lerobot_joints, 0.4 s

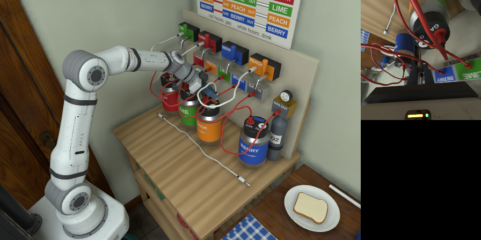R joints 6 25 94 -53 45 88, 683 -188 301, 35 -61 -71, 86 50 -1, 14. Torso joints 491. Base. Camera -83 -614 966, 57 47 -67, 56 -82 -9
{"j1.pos": 5.6, "j2.pos": 25.3, "j3.pos": 93.6, "j4.pos": -53.1, "j5.pos": 45.5, "j6.pos": 87.5, "grip.pos": 13, "t1.pos": 490.6, "forward.pos": 0.0, "left.pos": 0.0, "turn_left.pos": 0.0}

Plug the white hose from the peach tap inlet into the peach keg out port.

{"j1.pos": 4.1, "j2.pos": 26.8, "j3.pos": 94.3, "j4.pos": -54.7, "j5.pos": 45.2, "j6.pos": 90.9, "grip.pos": 0, "t1.pos": 490.6, "forward.pos": 0.0, "left.pos": 0.0, "turn_left.pos": 0.0}
